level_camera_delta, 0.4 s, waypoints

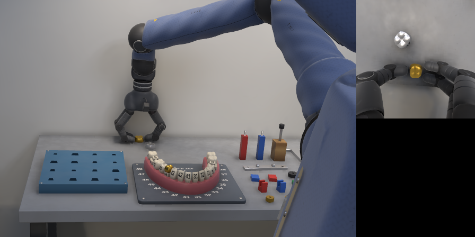R -87 617 1717, -1 100 3, -98 -1 -19, 33, tips 0 -29 158, 15 27 159, -15 27 160. Base. Camera 1420, 2 30 95, 100 -7 0

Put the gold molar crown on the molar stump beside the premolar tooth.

R500500500500500500488t500505500i500493501m500492500 B500500500
